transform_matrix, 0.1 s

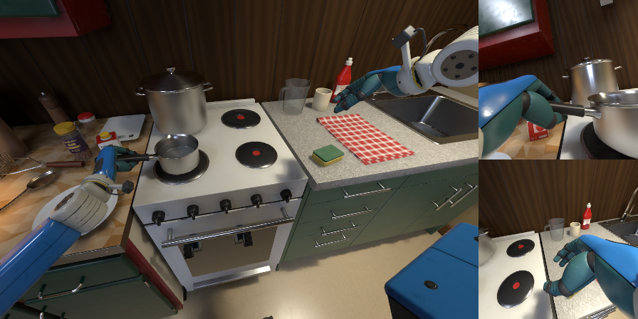R 530 -364 245, 34 58 -74, 81 -58 -7, 44, tips 15 17 124, 22 76 126, 4 77 125. L 637 204 78, 71 -41 -57, -70 -37 -61, 0, tips 15 -39 123, 21 -47 124, 5 -45 121. Base. Head -12 41. Camera 137 -18 455, 74 -16 -66, -21 -98 0
right matrix: 0.469 0.815 0.341 0.530 0.582 -0.575 0.575 -0.364 0.665 -0.072 -0.744 0.245; gripper: 0.044; thumb: 0.015 0.017 0.124; index: 0.022 0.076 0.126; middle: 0.004 0.077 0.125
left matrix: -0.044 -0.699 0.713 0.637 -0.835 -0.366 -0.411 0.204 0.549 -0.614 -0.568 0.078; gripper: 0.000; thumb: 0.015 -0.039 0.123; index: 0.021 -0.047 0.124; middle: 0.005 -0.045 0.121
base: 0.000 0.000 0.000
head: -0.209 0.716

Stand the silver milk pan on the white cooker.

right matrix: 0.468 0.815 0.341 0.529 0.582 -0.575 0.576 -0.364 0.665 -0.071 -0.743 0.246; gripper: 0.045; middle: 0.003 0.077 0.126
left matrix: -0.047 -0.697 0.716 0.635 -0.818 -0.384 -0.427 0.204 0.573 -0.606 -0.552 0.079; thumb: 0.028 -0.066 0.110; index: 0.019 -0.033 0.118; middle: 0.005 -0.043 0.121
head: -0.207 0.717
